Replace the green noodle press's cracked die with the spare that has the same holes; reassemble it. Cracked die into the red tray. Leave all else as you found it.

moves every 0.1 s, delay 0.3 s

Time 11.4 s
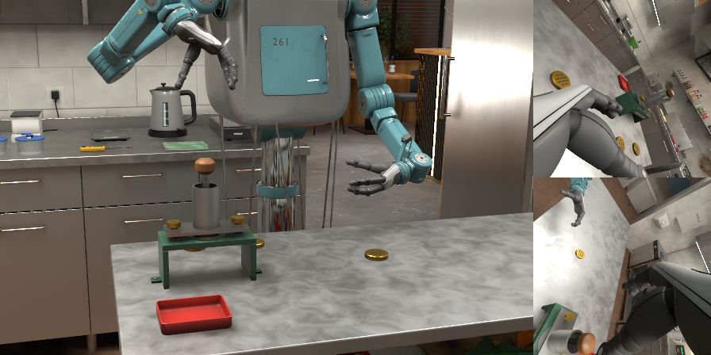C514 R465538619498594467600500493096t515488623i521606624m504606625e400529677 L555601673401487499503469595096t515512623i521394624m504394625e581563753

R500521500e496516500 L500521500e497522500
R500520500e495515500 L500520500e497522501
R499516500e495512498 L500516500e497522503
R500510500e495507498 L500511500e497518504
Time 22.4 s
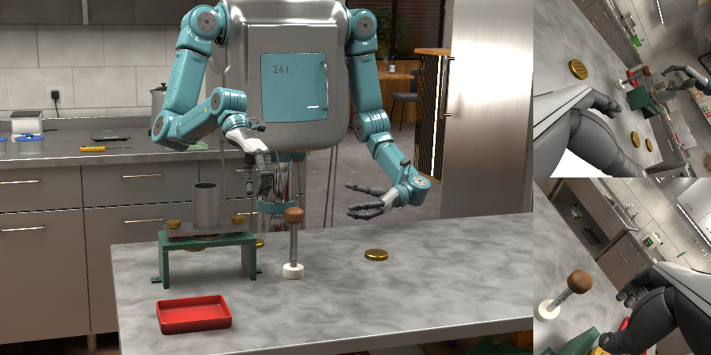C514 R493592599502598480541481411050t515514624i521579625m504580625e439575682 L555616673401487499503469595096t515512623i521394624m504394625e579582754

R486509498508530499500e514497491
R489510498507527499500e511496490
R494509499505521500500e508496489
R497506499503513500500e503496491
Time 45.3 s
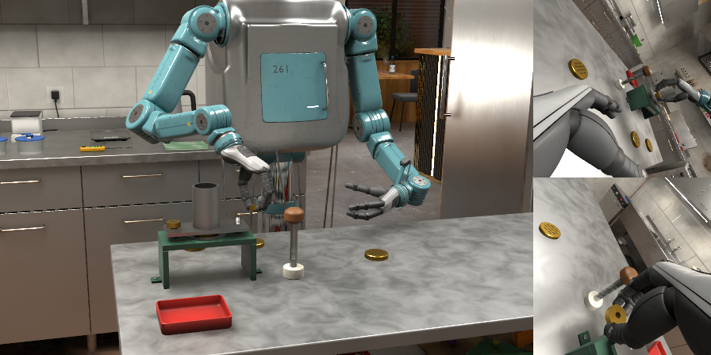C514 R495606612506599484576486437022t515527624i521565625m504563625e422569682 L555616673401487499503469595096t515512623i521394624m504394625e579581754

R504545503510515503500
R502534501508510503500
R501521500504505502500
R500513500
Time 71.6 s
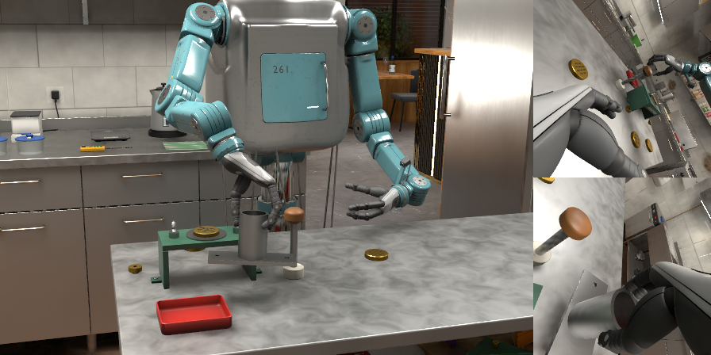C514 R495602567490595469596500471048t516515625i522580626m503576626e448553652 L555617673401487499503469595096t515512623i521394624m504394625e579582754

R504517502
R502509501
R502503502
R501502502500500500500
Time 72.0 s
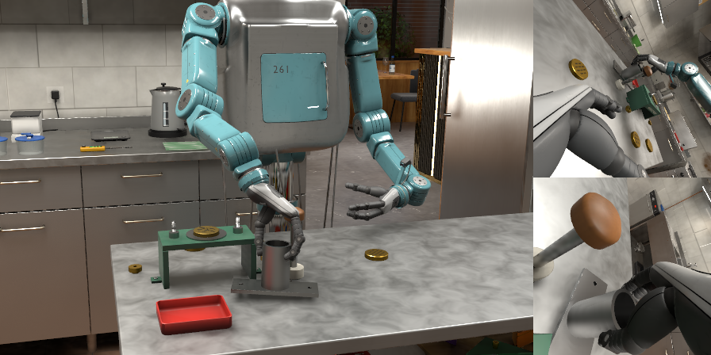C514 R504618569488594469593500464048t516515625i522580626m504576626e459555653 L555617673401487499503469595096t515512623i521394624m504394625e579582754

hold
hold
R499505500t502524495i499484497m501492497
R499506500t501508499i499494499m500497499
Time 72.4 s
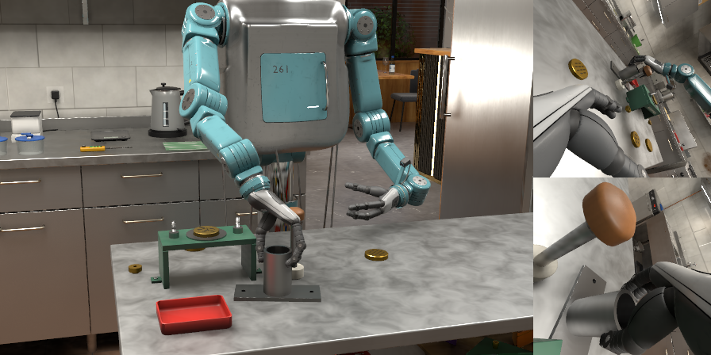C514 R505620569488594469593499463048t514515624i522580626m504576626e461554653 L555616673401487499503469595096t515512623i521394624m504394625e579581754

Rt501500500i500501500m500501500
R499505501t500499500i500502500m500502500
Rt500499500i500502500m500502500
Rt500498500i500502500m500503500
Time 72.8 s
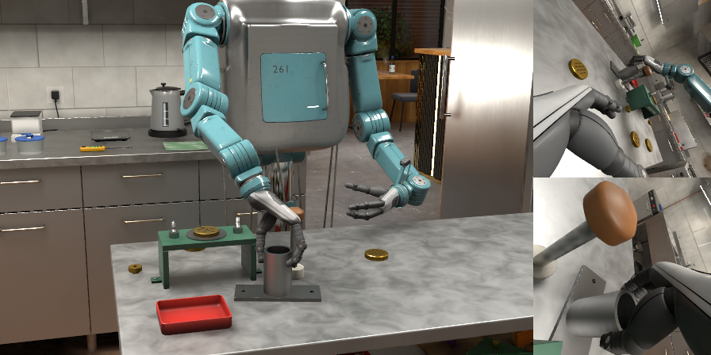C514 R505621569489594468593499464049t513514624i522580625m504576625e461554653 L555616673401487499503469595096t515512623i521394624m504394625e579581754

Rt501494500i500505500m500507500
Rt501491500i499510500m500511500
Rt501494500i499507500m500508500
Rt501497500i499502500m500504500
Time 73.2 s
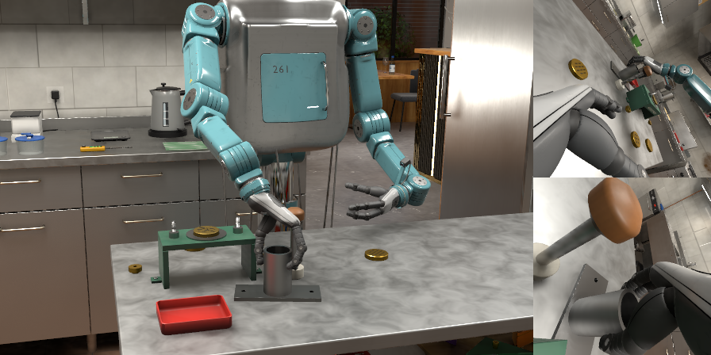C514 R505622569488594469593500464055t513512624i522584625m504580626e461554653 L555616673401487499503469595096t515512623i521394624m504394625e579582754

R500497501t501502500i500496500m500498500
R502486504t501506500i500497500
R502475508500501500500t501517499i500491500m500494499
R501469511500502498500t500504500i500498500m500499499
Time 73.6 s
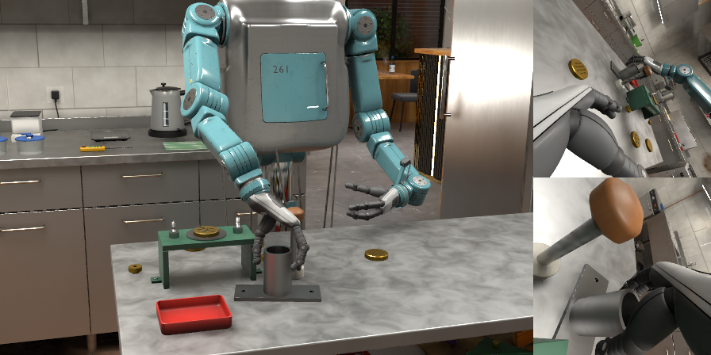C514 R505622569488594469593500464069t515505624i521590625m504588626e461554653 L555616673401487499503469595096t515512623i521394624m504394625e579582754

R497468513499504495500t500496500m500501500
R484471517499509490500
R470475521499514487500e460523532
R459481523501516486500e460521535
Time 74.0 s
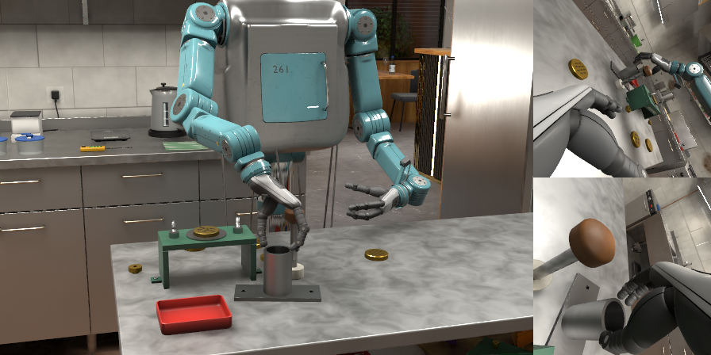C514 R505611573489594469592498462054t515515624i521584625m504584625e455558656 L555616673401487499503469595096t515512623i521394624m504394625e579582754

R455486522504517487500
R454490521508517490500
R454494519512518493500
R454500518515519497500
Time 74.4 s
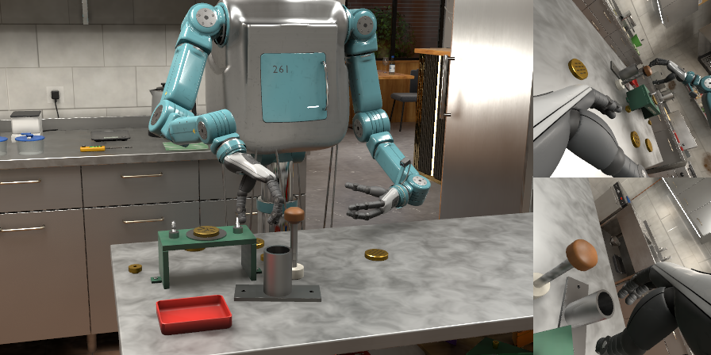C514 R495602580499595469583484447063t515508624i521586625m504586626e439567667 L555616673401487499503469595096t515512623i521394624m504394625e579581754

R457505517516519500500
R469512513515516501500
R481516507512512502500
R492511502507506501500
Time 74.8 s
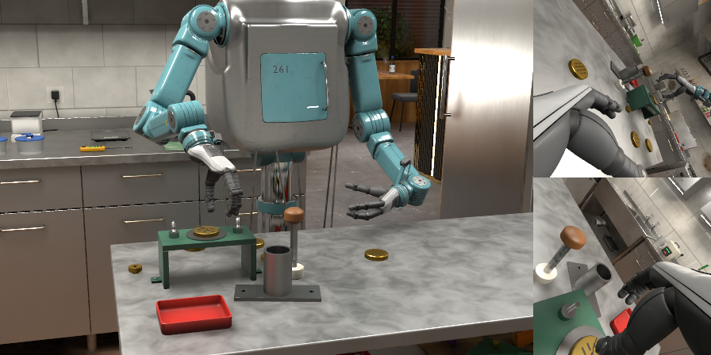C514 R473600590502599487562488422064t515507624i521586625m504586626e427569677 L555616673401487499503469595096t515512623i521394624m504394625e579582754

R498504500502502501500
R500500500
hold
R500501500
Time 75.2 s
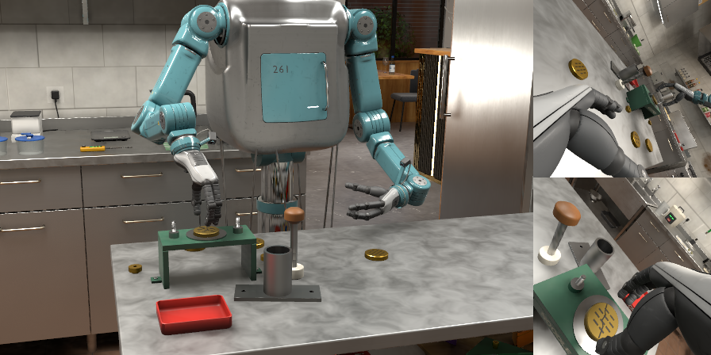C514 R466605594500600501550500413064t515507624i521586625m504586626e425569679 L555616673401487499503469595096t515512623i521394624m504394625e579582754

R500508500
R501513500
R501514500499500499500
R501513500
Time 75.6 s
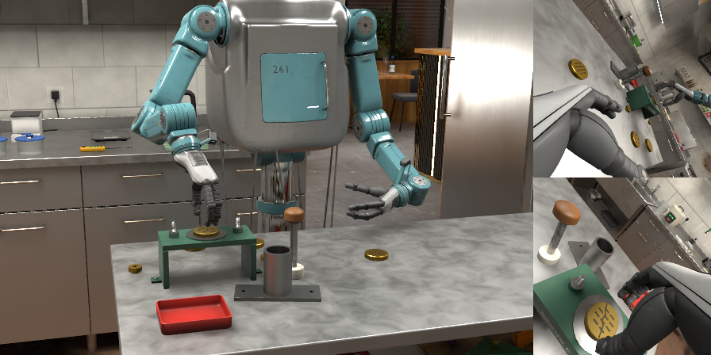C514 R466605594499600500549500413064t515507624i521586625m504587626e426569679 L555616673401487499503469595096t515512623i521394624m504394625e579582754

R500510500
R500507500
R500504500
hold
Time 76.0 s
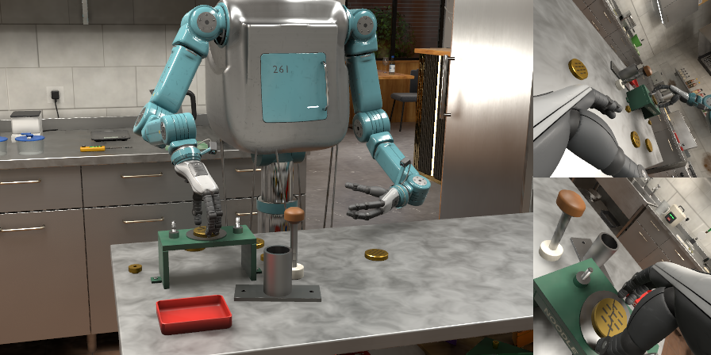C514 R466611594500600499550499413064t515507624i521586625m504587626e426570680 L555616673401487499503469595096t515512623i521394624m504394625e579582754

hold
Rt500504500i500497500m500497500
Rt500505500i500495500m500495500
Rt500505500
Rt500505500i500495500m500495500
Ri500495500m500495500
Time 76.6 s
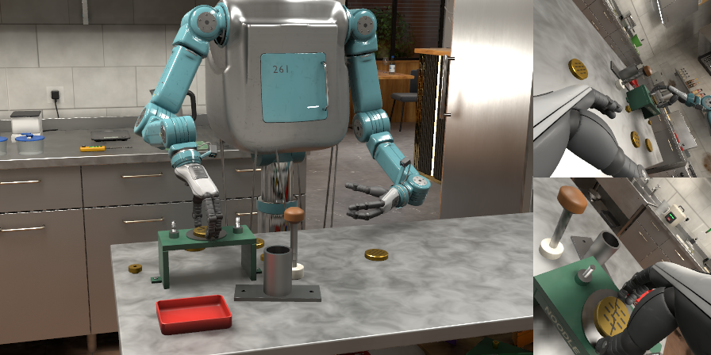C514 R466612593500600499549499413063t515508624i521586625m504586625e427570680 L555616673401487499503469595096t515512623i521394624m504394625e579582754

Ri500495500m500495500
Rt500505500i500501500m500495500
Ri500501500m500495500
Rm500495500
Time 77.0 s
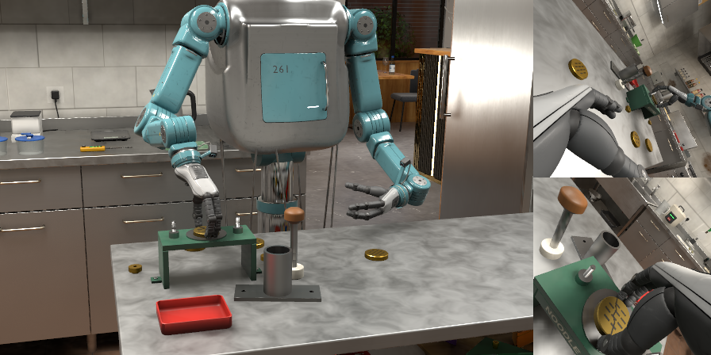C514 R466612594500600499550499413055t515511624i521580625m504581625e427570680 L555616673401487499503469595096t515512623i521394624m504394625e579582754

Rt500503500i500497500m500499500
Rt501509499i500492499m501497499
Rt501517498i500488499m501496499
Rt501518497i500489498m500494498
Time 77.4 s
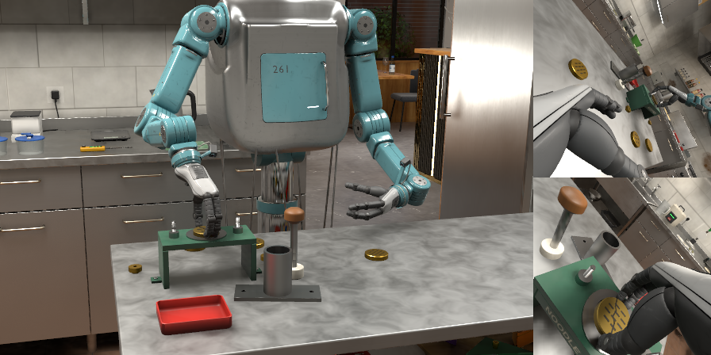C514 R466612594500600499550499413050t515513624i521580625m504577625e427570680 L555616673401487499503469595096t515512623i521394624m504394625e579582754

R500500500t501519497i499487498m500492498
Rt501519497
R500498500
R500497500
R500494500
R499493500
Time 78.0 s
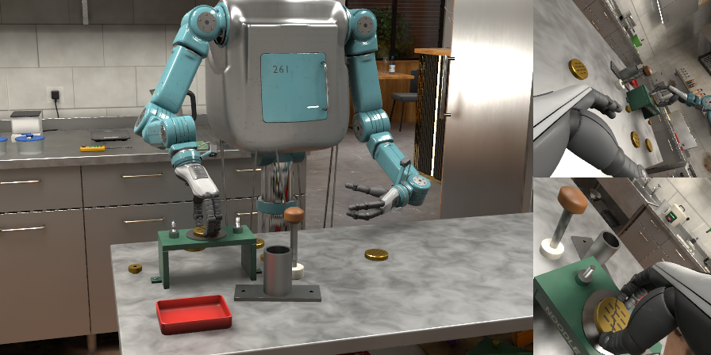C514 R466612594500600500550500413046t515515624i521577625m504576625e427570680 L555616673401487499503469595096t515512623i521394624m504394625e579582754

R499495500
R500498500
hold
hold
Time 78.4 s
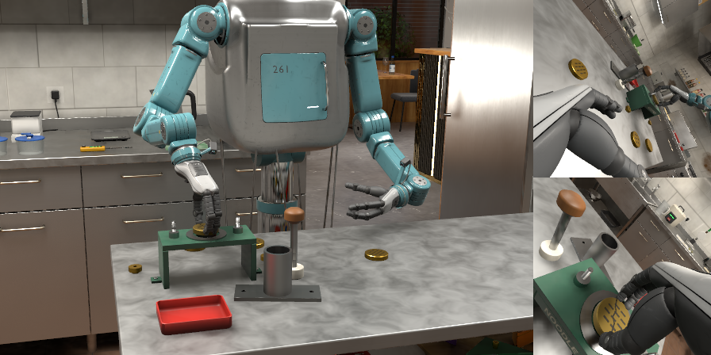C514 R466610594500600500549499413046t515515624i521577625m504575625e426570680 L555616673401487499503469595096t515512623i521394624m504394625e579582754

R500488500
R500476500
R500467499
R500465500
R500469500
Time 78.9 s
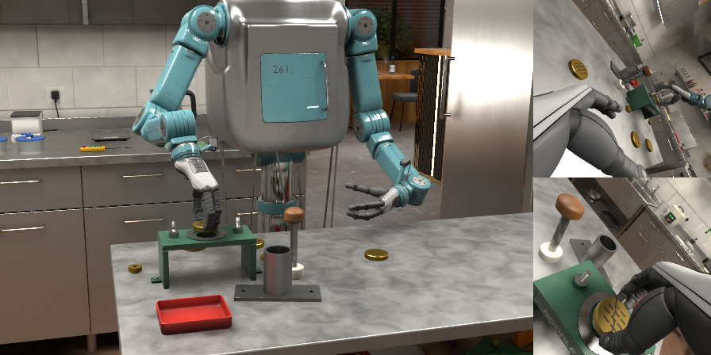C514 R466607594500600499550499413046t515514624i521577625m504575625e426570680 L555616673401487499503469595096t515512623i521394624m504394625e579582754

R501478500
R500488500
R500495500
R500499500
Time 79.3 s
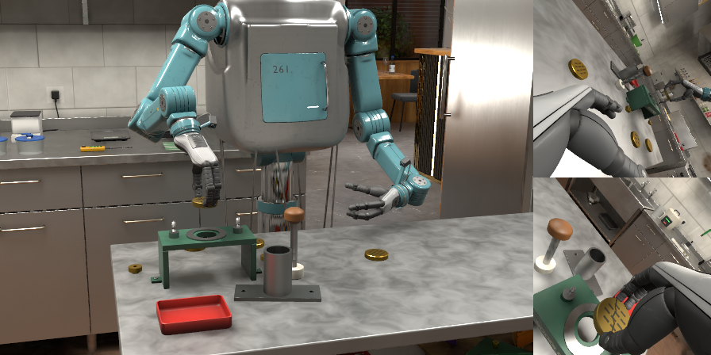C514 R466594594500600499549499413046t515514624i521577625m504575625e424567677 L555616673401487499503469595096t515512623i521394624m504394625e579582754

hold
hold
hold
B500499503
B498495513
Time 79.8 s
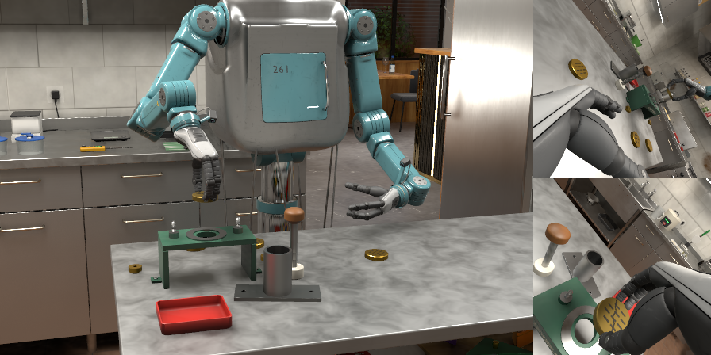C514 R466592594500600499549499413046t515514624i521577625m504575625e424566675 L555616673401487499503469595096t515512623i521394624m504394625e579582754

B495489527
B493482541
B491477553
B490474562
B490471568
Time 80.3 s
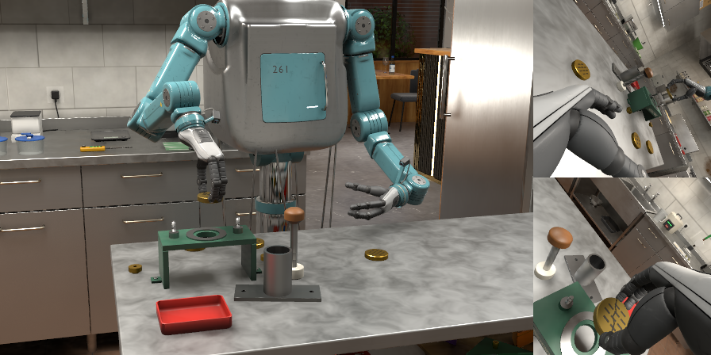C514 R470592592500600500553500415046t515514624i521577625m504575625e424566672 L555617675401487495499469595096t515512623i521394624m504394625e576582757

B489470571
B489469572
B489470570
B490473565
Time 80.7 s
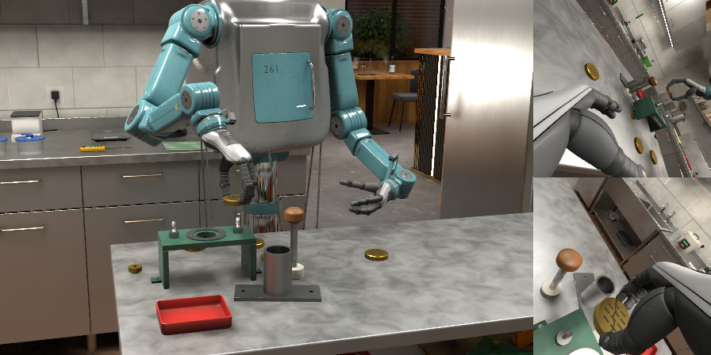C514 R486592587500600500568499426046t515514624i521577625m504575625e426566657 L554616684404487477482469593096t515512623i521394624m504394625e560582768

B491477557
B493481546
B495486534
B497491520
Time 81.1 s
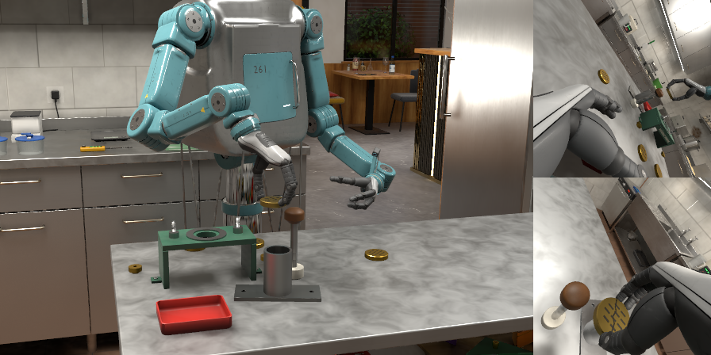C514 R505592584500600500582500442046t515514624i521577625m504575625e432566640 L551616694411487457462469587096t515512623i521394624m504394625e539582777

hold
hold
hold
hold
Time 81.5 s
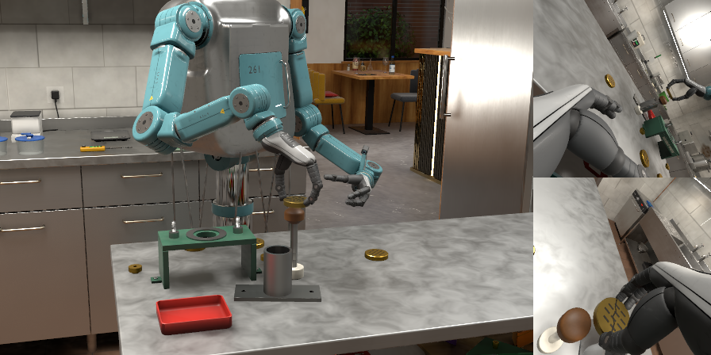C514 R516592585500600500588499452046t515514624i521577625m504575625e437566632 L549616699416487447453469582096t515512623i521394624m504394625e528582780

hold
R493494493500507500500
R485491486500514500500
R475497476500521500500
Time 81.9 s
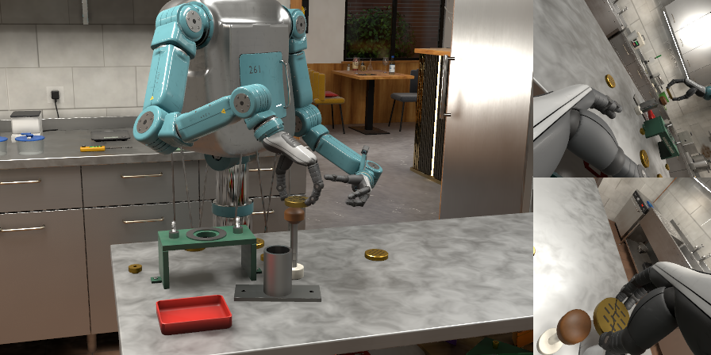C514 R516592585500600500588499452046t515514624i521577625m504575625e436566632 L550616699416487447453469583096t515512623i521394624m504394625e528582780

R468508469500526500500
R465516466500529500500
R465520466500529500500
R466522467500529501500
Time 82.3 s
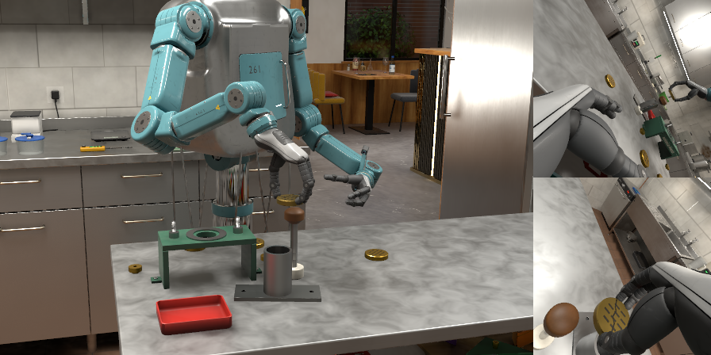C514 R510590579501600500577499437046t515514624i521577625m504575625e435566633 L550616699416487447453469583096t515512623i521394624m504394625e528582780

R466523467500529501500
R467524467500529500500
R467525468499529500500
R468526469499529501500
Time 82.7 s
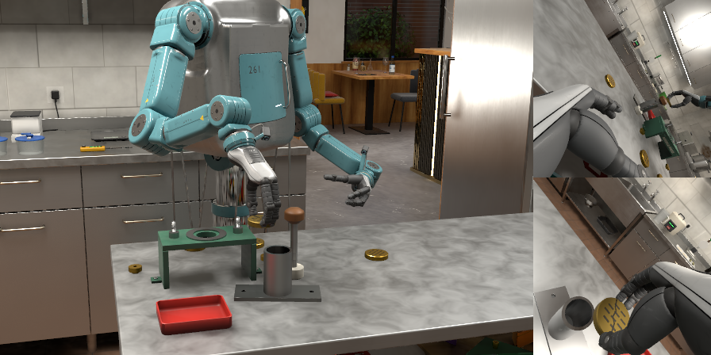C514 R497597567501600500549500413046t515514624i521577625m504575625e433568636 L550616699416487447453469582096t515512623i521394624m504394625e528582780

R469528469500529501500
R470530470500529501500
R473532473499528501500
R480530480499523500500
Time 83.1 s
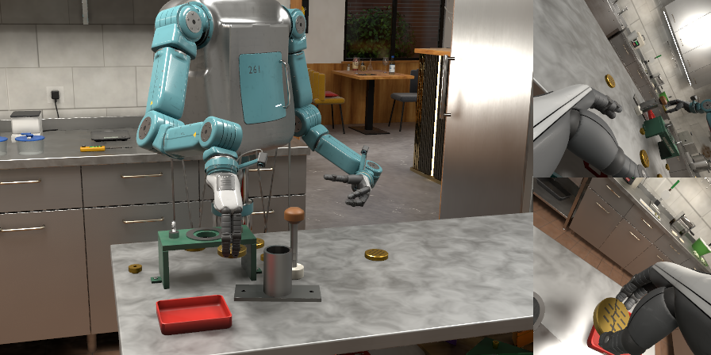C514 R481609551501600500504500400046t515514624i521577625m504575625e438569636 L550616699416487447453469582096t515512623i521394624m504394625e528582780

R488525488500517500500
R495514495500510501500
hold
R501500500
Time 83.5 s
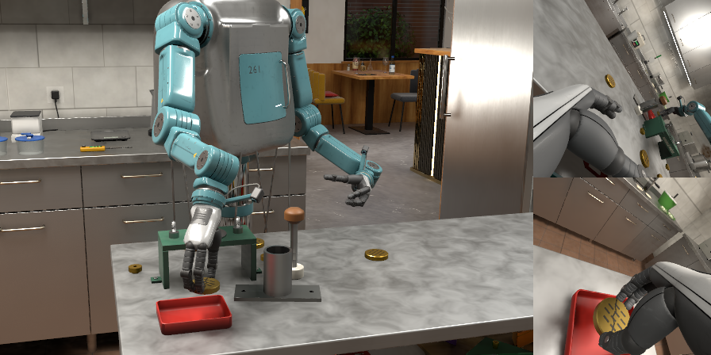C514 R470621541500600500469500405046t515514624i521577625m504575625e448564630 L550616698416487447453469582096t515512623i521394624m504394625e528582780

R500500500499500500500
hold
R500499500
R499500500
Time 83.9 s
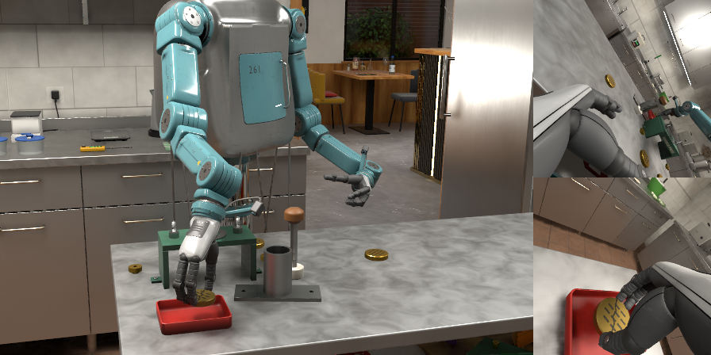C514 R468626539500600500457500410046t515514624i521577625m504575625e451562627 L550616699416487447453469583096t515512623i521394624m504394625e528582780

R496505500
R492511499
R492514498
R495515499
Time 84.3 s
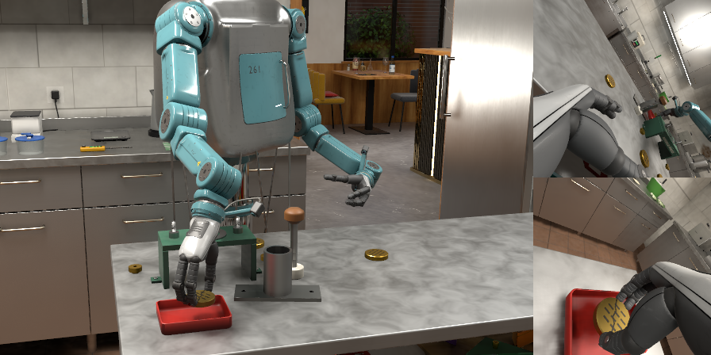C514 R468627539500600500457500410046t515514624i521577625m504575625e451562628 L550616699416487447453469583096t515512623i521394624m504394625e528582780

R498514499
R499511500
R499506500
hold
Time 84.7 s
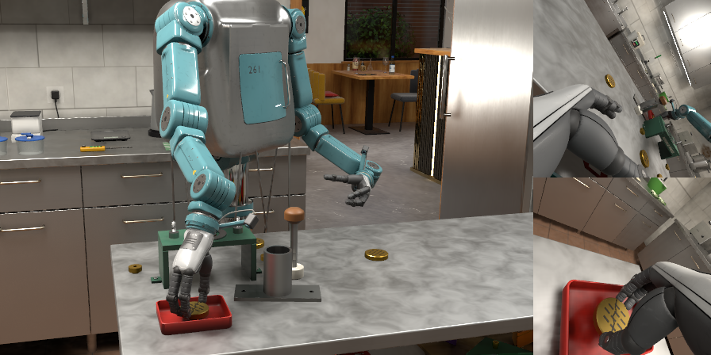C514 R465633538500600500457500410046t515514624i521577625m504575625e452560626 L550616698416487447453469582096t515512623i521394624m504394625e528582780

R500500500501500500500
hold
hold
R500502500t501515498i500491499m500495499
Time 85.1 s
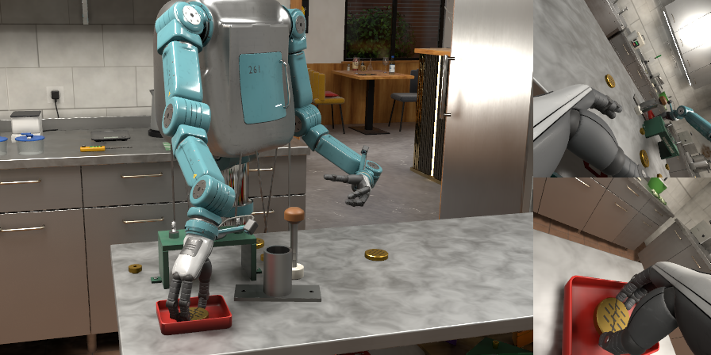C514 R465635538500600500457500410046t515514624i521577625m504575625e454558625 L550616699416487447453469583096t515512623i521394624m504394625e528582780

Rt500505500i500497500m500498500
Rt500499500i500501500m500501500
Rt500499500i500501500m500501500
R500502501t500499500i500502500m500502500
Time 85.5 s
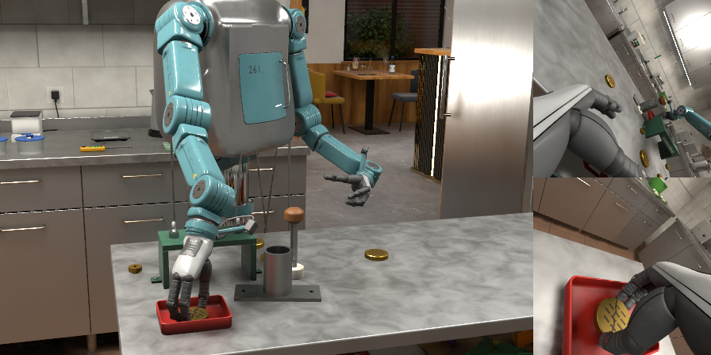C514 R465635538500600500457500410047t515514624i521577625m504575625e454558624 L550616699416487447453469583096t515512623i521394624m504394625e528582780

Rt500498500i500503500m500503500
Rt500495500i500506500m500508500
Ri500506500
Rt500498500i500504500
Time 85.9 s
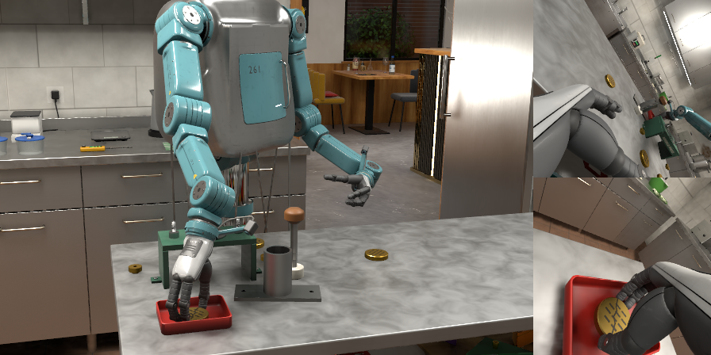C514 R465636538500600500457500410051t515512624i521579625m504577625e454558624 L550616699416487447453469583096t515512623i521394624m504394625e528582780

R500498500t500499500i500502500m501503500
R501484500499499499500t500496500i500505500m501505500
R503469501497497498500
R513459506495494497500
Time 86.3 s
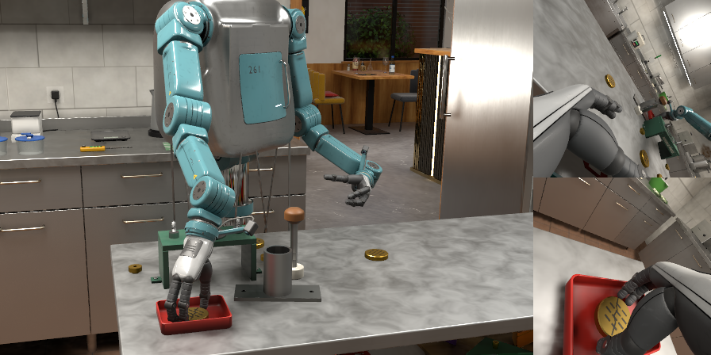C514 R465636538500600501457500410061t515508624i521585625m504584625e454558624 L550616699416487447453469583096t515512623i521394624m504394625e528582780

R525457511493491495500i500501500
R535459516491489494500
R540464519491488495500
R543469522491489496500
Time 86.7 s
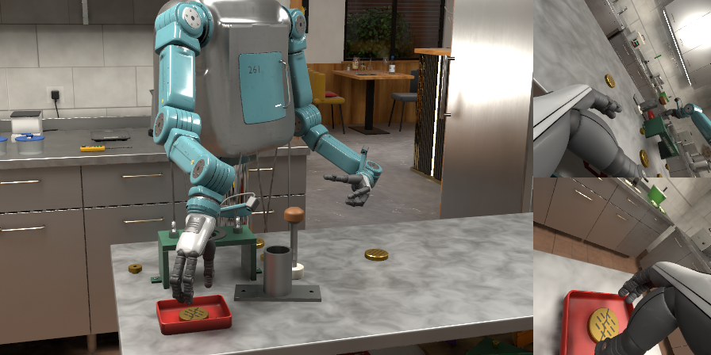C514 R469622540504600495463497407069t515504624i521589625m504589625e447565630 L549616699416487447453469583096t515512623i521394624m504394625e528582780

R545473524492489496500
R546478527492489497500e504508515
R546481528493489498500e505507513
R546485531494489499500
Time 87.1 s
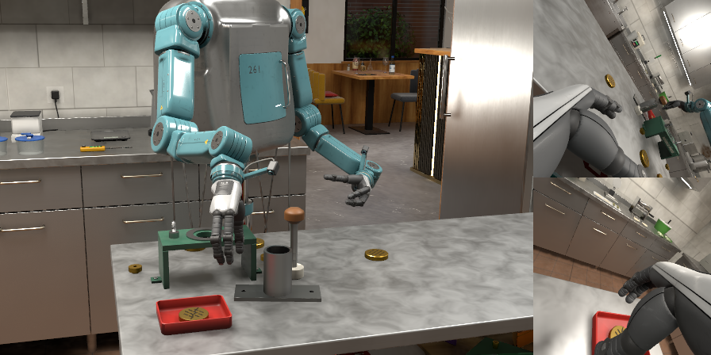C514 R484609546511598484476487404070t515504624i521589625m504589625e445571639 L550616699416487447453469583096t515512623i521394624m504394625e528582780

R545488532494489500500
R545492534495490500500
R545495535497490501500
R545498536498489502500
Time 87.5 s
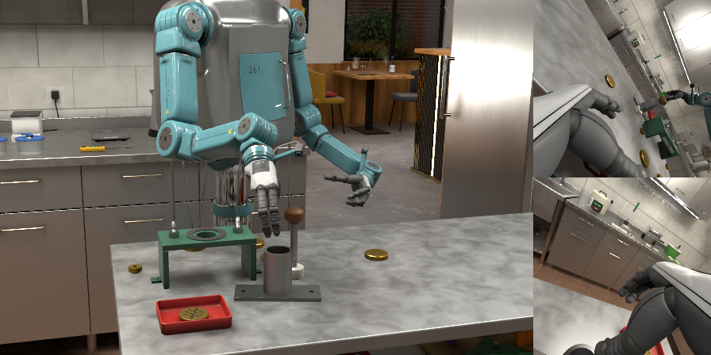C514 R503600558517596476491478403070t515504624i521589625m504589625e447575646 L550616699416487447453469583096t515512623i521394624m504394625e528582780

R544502537498489503500e511500505
R542505539499489504500e508498500
R539508539501490504500e510497496
R538512540503489505500e512496495
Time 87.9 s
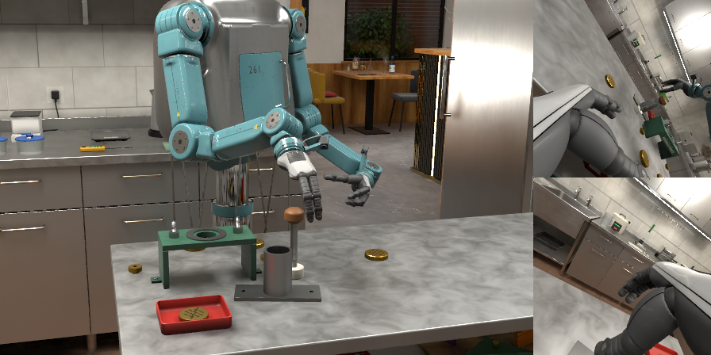C514 R522598573519595474506472404070t515504624i521589625m504589625e454577652 L550616699416487447453469583096t515512623i521394624m504394625e528582780

R537515541503489506500e514494493
R536518541504489506500e516493492
R533521541505489506500e518492494
R531524541507489507500e519490493
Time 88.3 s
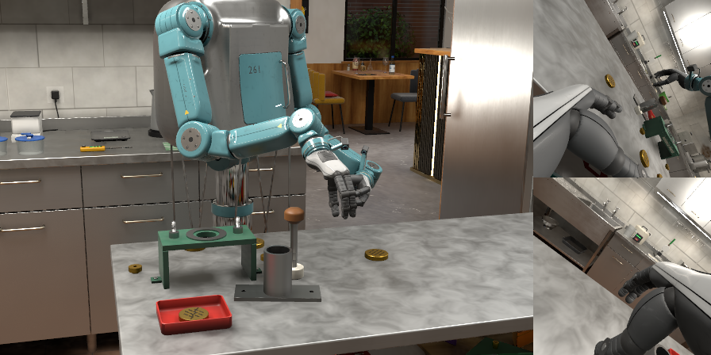C514 R541602592516596478525474407070t515504624i521589625m504589625e459576651 L550616699416487447453469583096t515512623i521394624m504394625e528582780

R529526540507489507500e521489492
R526530538508489507500e522491499
R523533536508489506500e523494509
R517532529508491505500e519496512
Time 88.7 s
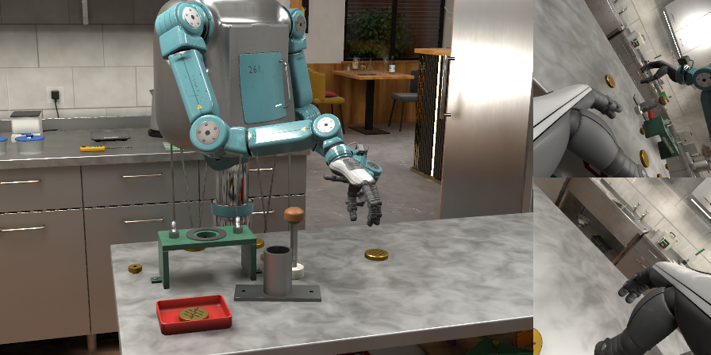C514 R555612610509599487542484410070t515504624i521589625m504589625e466572648 L550616699416487447453469583096t515512623i521394624m504394625e528581780

R511527520506493504500e514497509
R505516510503496502500
hold
R500501500
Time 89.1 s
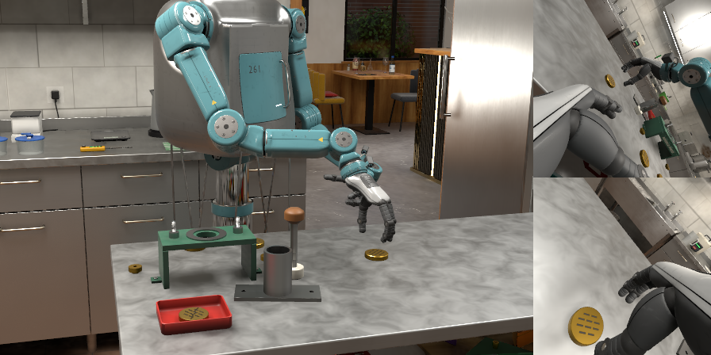C514 R563624623502600497554497416070t515504624i521589625m504589625e476569650 L550616699416487447453469583096t515512623i521394624m504394625e528581780

R500500500
R500501500
R500508500
R501515501
R501517501
